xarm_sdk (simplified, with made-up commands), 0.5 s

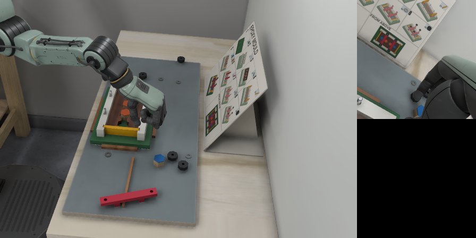R 637 -239 123, -1 0 -100, 99 -12 -1, 22, tips 20 27 149, 20 84 150, 8 52 90, -13 48 80. Base. Camera 681 -1146 892, 4 77 -64, 100 0 7
arm.set_servo_cartesian([636.8, -239.1, 122.9, -179.3, -0.2, 83.3])
arm.set_gripper_position(162)
arm.move_thumb(19.8, 27.4, 148.5)
arm.move_index(20.1, 84.5, 150.2)
arm.move_middle(7.7, 52.4, 89.7)
arm.move_ring(-13.3, 48.3, 80.0)
base.move(0.0, 0.0, 0.0)

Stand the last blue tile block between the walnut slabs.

arm.set_servo_cartesian([677.3, -302.6, 96.0, -179.9, 0.0, 82.8])
arm.set_gripper_position(158)
arm.move_thumb(19.9, 27.5, 148.5)
arm.move_index(19.8, 84.5, 150.2)
arm.move_middle(7.4, 52.4, 89.2)
arm.move_ring(-13.4, 48.2, 79.4)
base.move(0.1, 0.0, 0.0)
